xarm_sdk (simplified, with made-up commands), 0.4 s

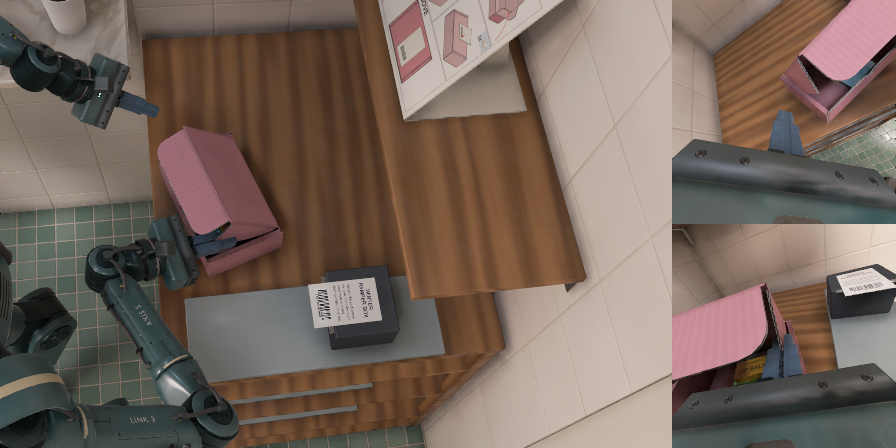R 469 -65 858, 95 -21 -25, -23 -97 -6, 2. L 482 195 905, 66 -40 -64, -75 -42 -52, 0. Base. Camera 176 -526 2156, 32 27 -91, 80 -59 11
right.set_servo_cartesian([468.8, -64.6, 858.2, -166.5, -75.2, -26.7])
right.set_gripper_position(18)
left.set_servo_cartesian([482.2, 194.6, 905.5, -141.0, -35.1, -85.7])
left.set_gripper_position(0)
base.move(0.0, 0.0, 0.0)

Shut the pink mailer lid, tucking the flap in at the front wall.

right.set_servo_cartesian([468.8, -64.7, 858.4, -166.3, -75.5, -27.0])
right.set_gripper_position(9)
left.set_servo_cartesian([497.6, 191.6, 924.2, -151.7, -28.5, -86.1])
left.set_gripper_position(12)
base.move(-0.1, 0.1, 0.0)
